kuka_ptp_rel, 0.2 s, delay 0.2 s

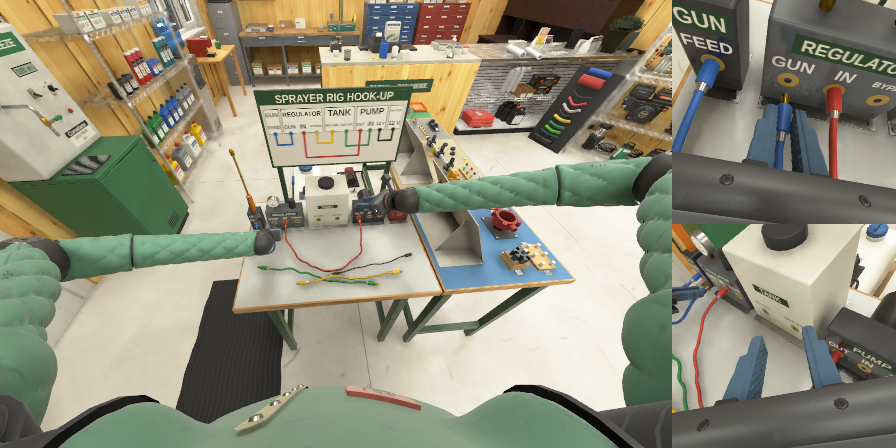R joints 87 50 -118 110 10 -13 -107, 789 -121 229, 54 64 -54, 76 -64 0, 34. L joints 60 50 -101 104 -2 -57 -79, 798 269 65, 80 5 -60, 7 -100 0, 14. Torso joints 928. Base. Head -1 48. Camera 145 -2 835, 66 -2 -75, -2 -100 0

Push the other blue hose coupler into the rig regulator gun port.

L: GRIP(0.0)
